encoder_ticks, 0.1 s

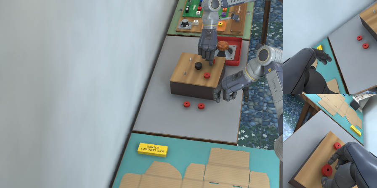R joints 49 79 -85 83 110 -72 -57, 492 -154 99, 0 1 -100, 7 100 1, 20, tips 14 23 124, 15 71 125, 7 44 74, -10 40 66, -21 39 59. L joints 58 81 -67 130 63 -98 62, 402 184 191, 0 0 -100, -100 0 0, 84, tips 15 3 125, 24 -96 125, 7 -96 125, -10 -40 66, -21 -39 59. Torso joints 519. Base. Camera 424 1342 1288, 19 -71 -67, -98 -17 -10
2610,2951,1086,2992,3295,1224,1396,20,14,23,124,15,71,125,7,44,74,-10,40,66,-21,39,59,2707,2970,1282,3533,2761,930,2758,84,15,3,125,24,-96,125,7,-96,125,-10,-40,66,-21,-39,59,519,0,0,2048

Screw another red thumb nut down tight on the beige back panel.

2510,2959,1108,2852,3356,1051,1122,15,14,27,124,15,66,125,7,44,74,-10,40,65,-21,39,59,2707,2971,1283,3533,2763,929,2758,84,15,3,124,24,-96,125,7,-96,125,-10,-40,67,-21,-39,60,519,0,0,2048
